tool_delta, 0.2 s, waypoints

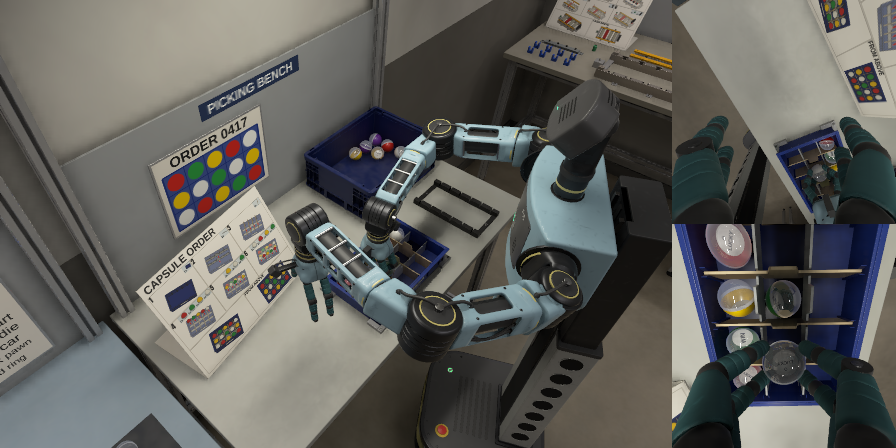R 110 1072 855, 1 100 0, 75 -1 -67, 29, tips 19 -22 131, 19 23 131, -19 23 131, -19 -23 131. L -57 911 660, 0 100 0, -40 0 92, 112, tips 19 66 131, 19 -66 131, -19 -66 131, -19 66 131. Base. Camera 1160, 0 72 69, 100 0 0

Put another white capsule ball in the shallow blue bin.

R500500504500499500485t500507498i500487496m500488497r500512497 L500500500t500500500i500500500m500500500r500500500 B500500500
